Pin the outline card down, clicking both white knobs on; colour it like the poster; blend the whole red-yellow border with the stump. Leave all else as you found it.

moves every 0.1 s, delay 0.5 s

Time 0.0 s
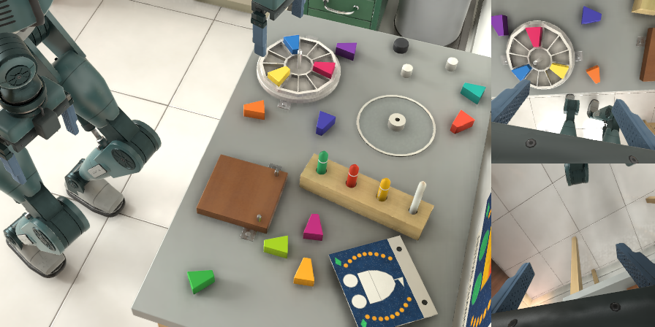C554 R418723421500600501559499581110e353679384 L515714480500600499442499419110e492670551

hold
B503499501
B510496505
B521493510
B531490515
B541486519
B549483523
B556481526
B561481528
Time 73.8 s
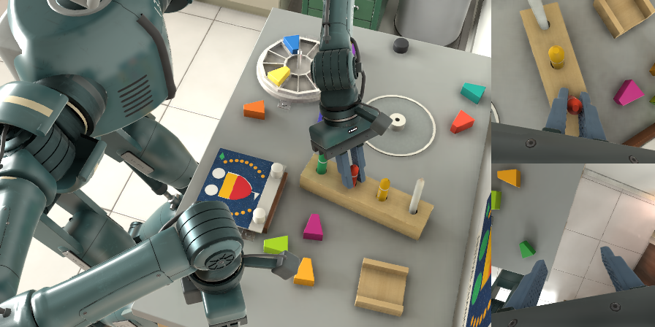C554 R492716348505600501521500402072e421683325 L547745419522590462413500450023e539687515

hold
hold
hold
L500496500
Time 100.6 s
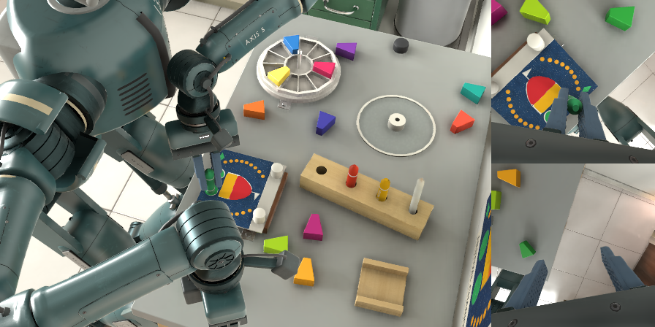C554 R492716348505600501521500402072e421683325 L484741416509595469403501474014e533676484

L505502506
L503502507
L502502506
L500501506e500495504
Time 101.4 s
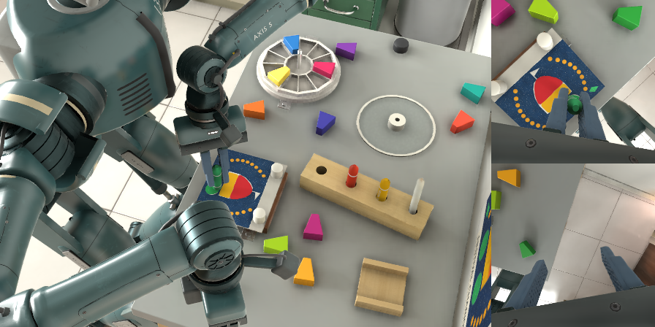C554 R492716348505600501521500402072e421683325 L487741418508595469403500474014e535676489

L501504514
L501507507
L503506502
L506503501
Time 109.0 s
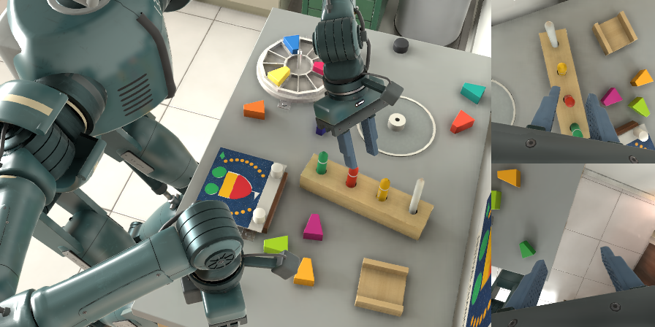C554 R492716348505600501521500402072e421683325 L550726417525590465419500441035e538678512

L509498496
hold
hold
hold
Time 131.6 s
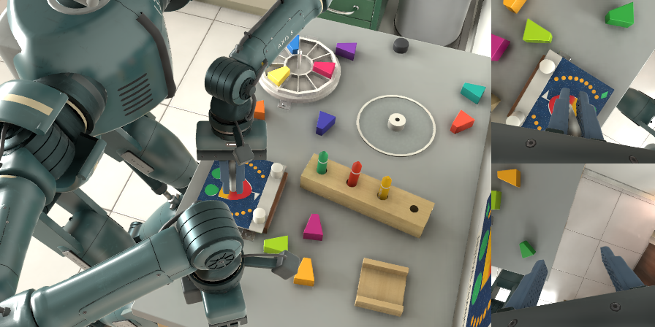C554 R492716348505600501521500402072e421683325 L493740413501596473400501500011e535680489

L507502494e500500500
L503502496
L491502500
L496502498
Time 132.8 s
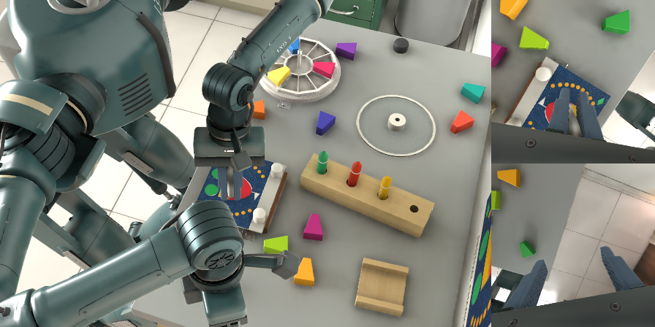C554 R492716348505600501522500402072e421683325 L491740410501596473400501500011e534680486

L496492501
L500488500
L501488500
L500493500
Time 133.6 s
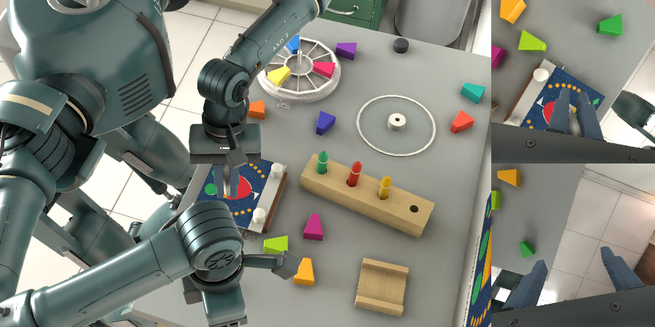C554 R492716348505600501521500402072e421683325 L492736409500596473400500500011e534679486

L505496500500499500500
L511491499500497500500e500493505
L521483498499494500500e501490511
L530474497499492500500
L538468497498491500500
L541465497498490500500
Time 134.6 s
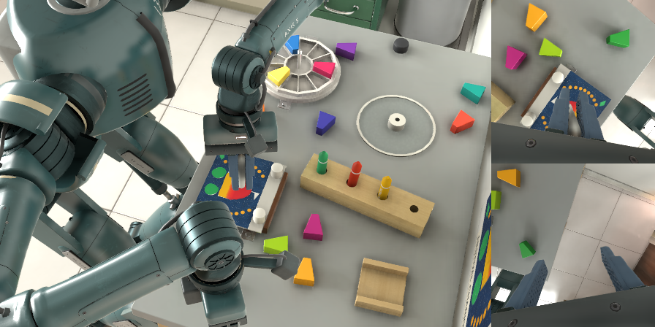C554 R492716348505600501521500402072e421683325 L502727408502596472400500491011e535674491

L555491496498488499500e500499502
L556497496498489499500
L557499496498489498500
L557500497499488498500
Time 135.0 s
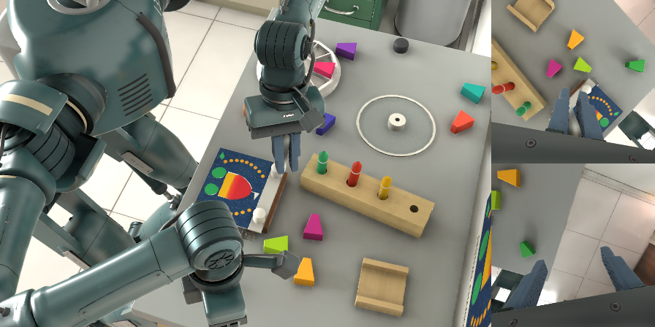C554 R492716348505600501521500402072e421683325 L521714407507595471403500476011e535671496

L556502496498488499500
L555507496498487499500e498505486
L548518497498486498500
L539530497498487497500
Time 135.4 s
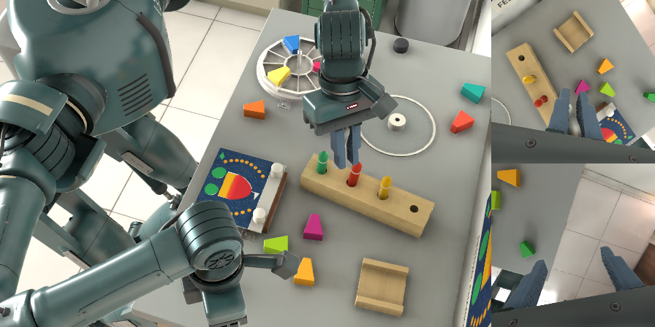C554 R492716348505600501521500402072e421683325 L544710405513595470409499459011e535672495

L523541498499489498500
L511542499499490499500
L502533500499493499500
L500521500499496499500
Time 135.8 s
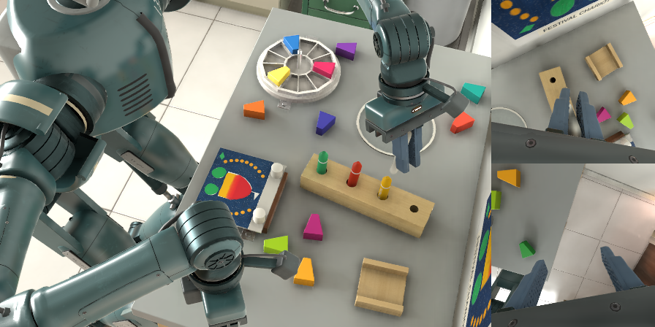C554 R492716348505600501521500402072e421683325 L567712404519594471418499443011e534674490

L500509500
L500503500
hold
hold
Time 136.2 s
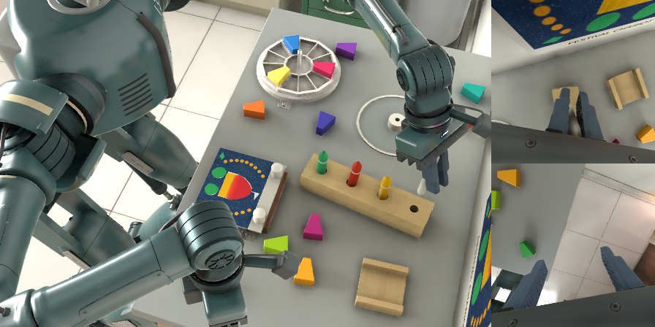C554 R492716348505600501522500402072e421683325 L576728403526593473428500431011e536683488

L499504500
L499509500
L500515500e501503498
L500517500
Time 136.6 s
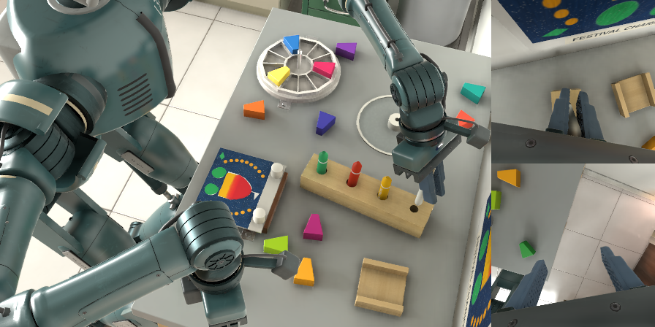C554 R492716348505600501521500402072e421683325 L576732403527592473429500430011e536684489

L500517500
L500517501
L500513500
L500508500
L500504500
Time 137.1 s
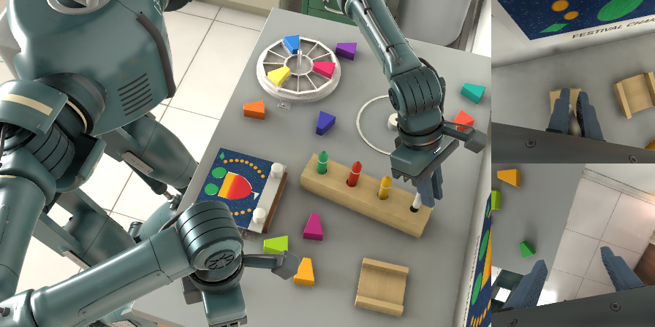C554 R492716348505600501521500402072e421683325 L576736403527593473429500429011e536685489

hold
hold
hold
L500500500501500500521
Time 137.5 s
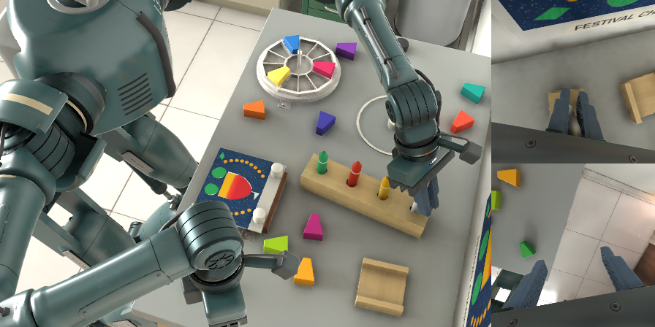C554 R492716348505600501521500402072e420683325 L576742403527592473429500430011e537688489

hold
L499499500500500500500
hold
hold
hold
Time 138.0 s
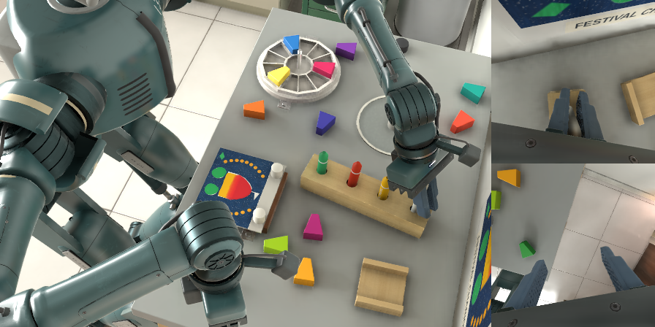C554 R492716348505600501521500402072e420683325 L576743403527592473429500430011e536688489

hold
hold
L500495500
L500488500
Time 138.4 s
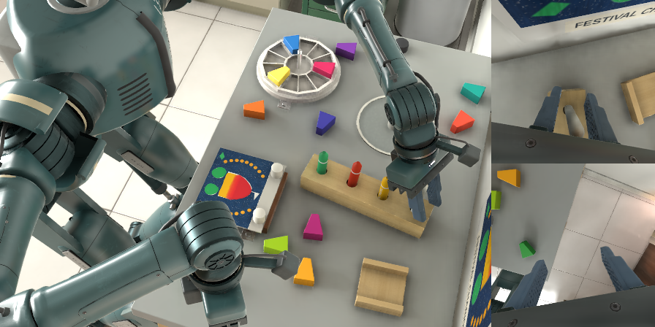C554 R492716348505600501521500402072e420683325 L576743403527593473429500430032e536688489

L500477499
L501468499
L500462500
L499460501e496478499
L492460503
L484461505
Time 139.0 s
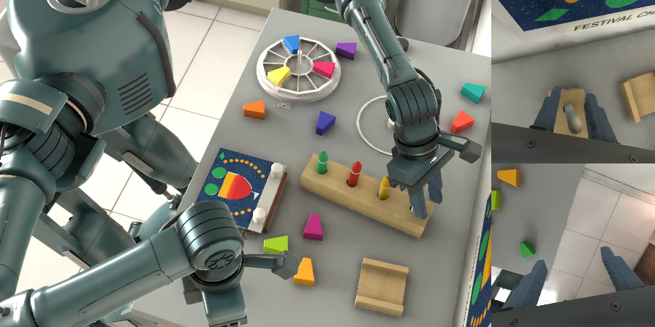C554 R492716348505600501521500402072e420683325 L576738403527593473429500429032e536686489

L477466508
L476473509
L481482507
L488489504
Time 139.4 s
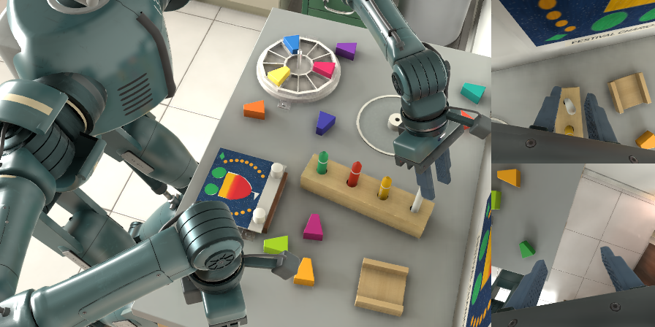C554 R492716348505600501521500402072e421683325 L575722404527592473429500430032e535678489

L494496502
hold
L500500500
hold
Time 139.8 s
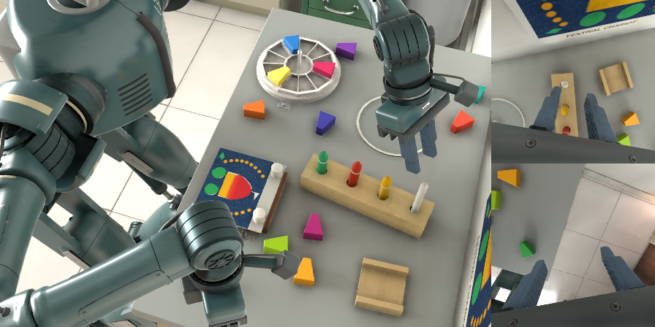C554 R492716348505600501521500402072e421683325 L566710407527592473429500430032e535672493

hold
hold
hold
hold
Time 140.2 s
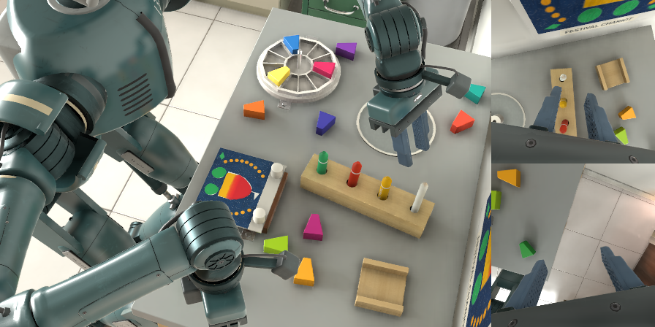C554 R492716348505600501521500402072e421683325 L564709407527593473429500430032e534671495

hold
hold
hold
hold
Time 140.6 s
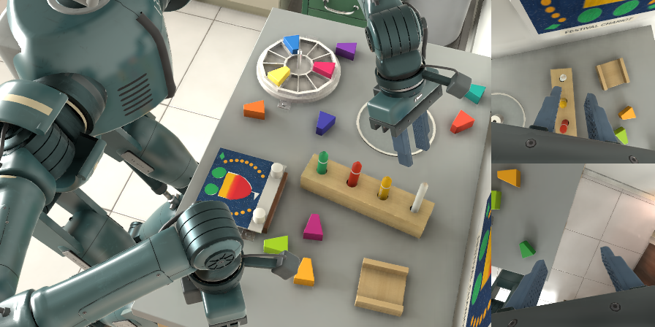C554 R492716348505600501521500402072e421683325 L564709407527593473429500430032e534671495

hold
hold
hold
hold
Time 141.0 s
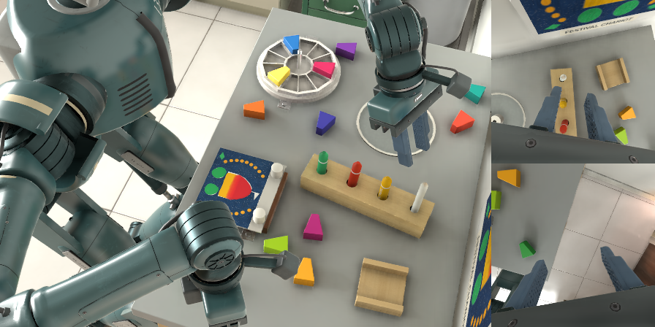C554 R492716348505600501521500402072e421683325 L564709407527593473429500430032e534671495

done
